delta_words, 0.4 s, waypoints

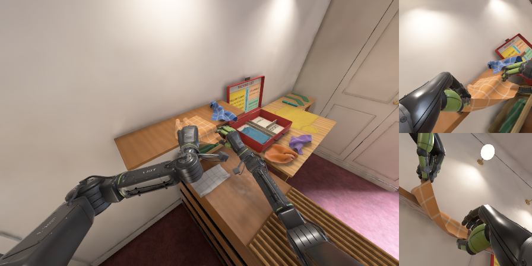R 98 442 541, -64 27 72, -16 -96 22, 32, tips 15 22 124, 21 69 126, 4 68 125, -12 69 122, -27 71 109. L -25 371 437, 0 74 68, 11 67 -73, 0, tips 13 -42 124, 19 -51 126, 5 -50 126, -13 -47 122, -27 -49 109. Base. Head -3 38. Camera 1450, 0 62 79, 100 0 0

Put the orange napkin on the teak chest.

R right 1 up 1 near 3 tipnear 3 tipright 2 close 15t500508500i500491500m500492500r500492500l500492500 L right 0t504479491i500514495m500506497r500500500l500500500 B500500500
